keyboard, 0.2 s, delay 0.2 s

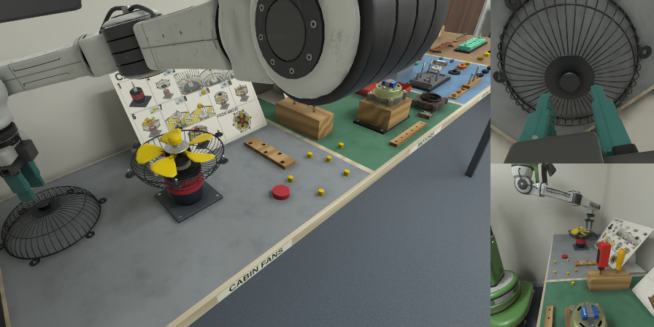R -503 418 520, 0 100 0, 13 0 -99, 38. Base. Camera 531, -4 59 81, 100 7 0

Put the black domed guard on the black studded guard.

> d1 f14 w2
